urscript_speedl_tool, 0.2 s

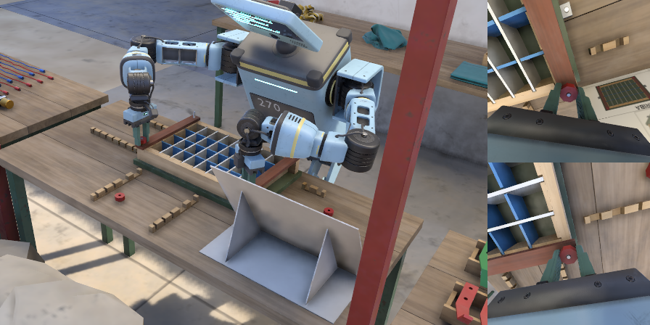R -302 882 1601, 0 100 0, -59 0 -80, 29. L 60 881 1344, 1 100 0, 41 -1 -91, 29. Base. Camera 960, 3 51 86, 100 -5 0

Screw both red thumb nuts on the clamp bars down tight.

speedl(in_tool([-0.002, 0.001, 0.000, -0.01, 0.00, 1.94]), a=5) # right
rq_move(255) # right
speedl(in_tool([0.002, -0.001, 0.001, 0.00, 0.00, 1.95]), a=5) # left
rq_move(255) # left
set_base([0.000, 0.000, 0.00])
